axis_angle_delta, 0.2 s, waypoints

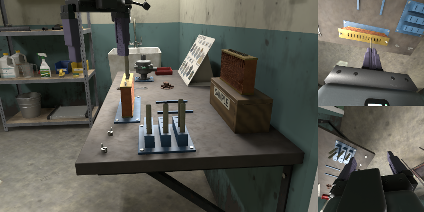R 463 2 315, 0 0 -100, 0 -100 0, 94. L 74 341 290, -1 0 -100, 77 -64 -1, 2. Base. Camera 903 -254 374, -69 64 -33, 68 73 -2

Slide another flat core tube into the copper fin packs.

right position: 0.0 0.0 0.0; rotation: -0.78 -0.61 -0.09 0.1
left position: -1.0 0.4 -0.6; rotation: -0.74 -0.67 0.04 0.3; gripper: 0.4
base: 0.0 0.0 0.0
